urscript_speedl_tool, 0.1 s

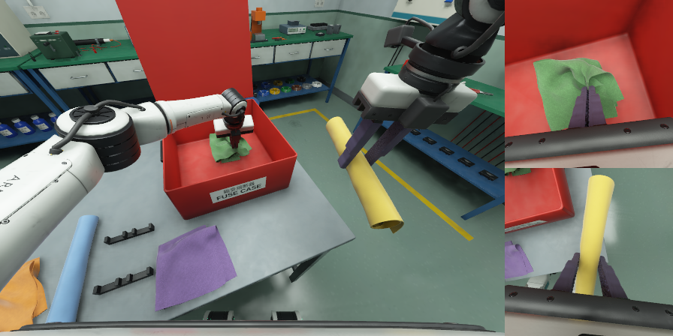R 218 256 249, -7 99 7, 100 7 -1, 38. L -75 462 548, -8 91 40, 97 -1 23, 3. Base. Head 0 48. Camera 1297, 0 74 67, 100 0 0

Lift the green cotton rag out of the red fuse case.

speedl(in_tool([0.000, 0.000, 0.000, 0.00, 0.00, 0.00]), a=5) # right
rq_move(199) # right
speedl(in_tool([0.001, -0.011, 0.000, 0.00, 0.00, 0.00]), a=5) # left
rq_move(248) # left
set_base([0.000, 0.000, 0.00])
set_head([0.00, 0.00])
